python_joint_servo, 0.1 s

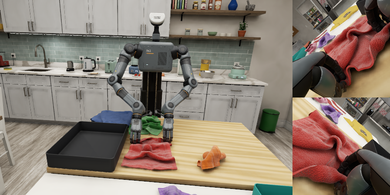R joints 22 30 -54 75 -4 -49 75, 600 -173 797, 5 -1 -100, 98 -18 5, 25, tips 18 32 121, 26 72 124, 6 76 124, -15 77 121. L joints 29 17 -64 67 -9 -43 70, 589 11 796, 11 0 -99, -98 18 -11, 4, tips 18 -42 119, 25 -61 123, 6 -65 123, -14 -65 121. Torso joints 790. Base. Camera 1638 -246 1388, -95 11 -28, 10 99 3
right.servo_j([0.390, 0.517, -0.941, 1.301, -0.064, -0.863, 1.314])
right.gripper.move(0.025)
right.move_thumb(0.018, 0.032, 0.121)
right.move_index(0.026, 0.072, 0.124)
right.move_middle(0.006, 0.076, 0.124)
right.move_ring(-0.015, 0.077, 0.121)
left.servo_j([0.499, 0.305, -1.115, 1.175, -0.159, -0.752, 1.228])
left.gripper.move(0.004)
left.move_thumb(0.018, -0.042, 0.119)
left.move_index(0.025, -0.061, 0.123)
left.move_middle(0.006, -0.065, 0.123)
left.move_ring(-0.014, -0.065, 0.121)
torso.move(0.790)
base.move(0.000, 0.000, 0.000)

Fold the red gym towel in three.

right.servo_j([0.385, 0.517, -0.942, 1.304, -0.067, -0.865, 1.317])
right.gripper.move(0.017)
right.move_thumb(0.018, 0.033, 0.121)
right.move_index(0.025, 0.067, 0.124)
right.move_middle(0.006, 0.071, 0.123)
right.move_ring(-0.014, 0.068, 0.121)
left.servo_j([0.498, 0.302, -1.116, 1.169, -0.162, -0.748, 1.231])
left.gripper.move(0.001)
left.move_thumb(0.018, -0.041, 0.120)
left.move_index(0.024, -0.058, 0.122)
left.move_middle(0.006, -0.062, 0.123)
left.move_ring(-0.014, -0.061, 0.121)
